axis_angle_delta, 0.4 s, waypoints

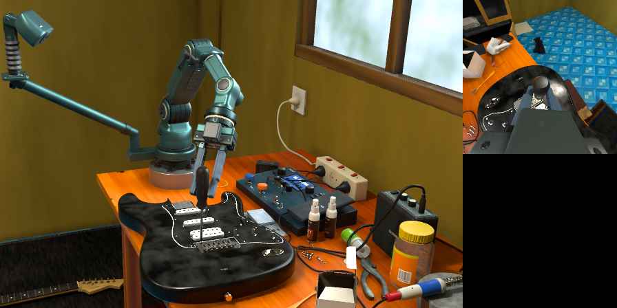R 455 -92 887, 51 -43 -74, -64 -77 0, 26. Camera 1474 -485 1359, -86 38 -34, 40 92 3

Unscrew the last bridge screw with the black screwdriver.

position: -0.4 -0.1 -0.6; rotation: 0.01 0.03 1.00 24.2; gripper: 0.0
